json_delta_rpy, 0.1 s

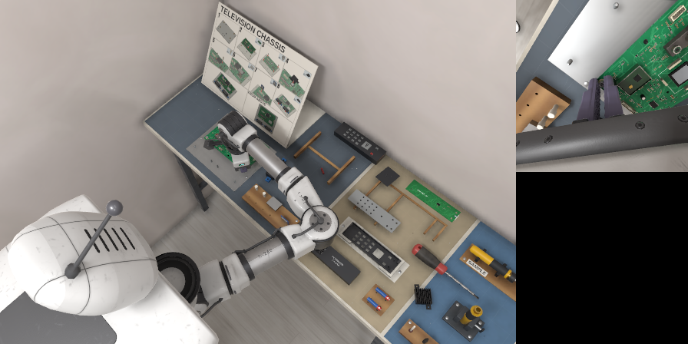R 636 237 29, 0 0 -100, 56 83 0, 8. Base. Camera 245 -395 1282, 28 41 -87, 70 -71 -10

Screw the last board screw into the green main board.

{"arm": {"rotation": {"roll": 0.1, "pitch": -0.1, "yaw": -12.7}, "grip": 0.00}}
